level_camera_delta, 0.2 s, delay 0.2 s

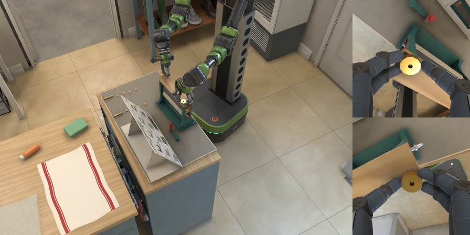R -88 1463 1465, 0 100 1, -25 -1 97, 25, tips 0 -22 145, 12 19 146, -12 20 146. L 8 1462 1253, 1 100 0, -90 1 43, 24, tips 0 22 144, 12 -19 146, -12 -20 146. Base. Camera 2571, -2 79 62, 100 2 0

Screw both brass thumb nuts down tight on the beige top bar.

R502500501500384499503t500497500i500501500m500500500 L500500500499383500499t500499502i500500501m500502501 B500500500
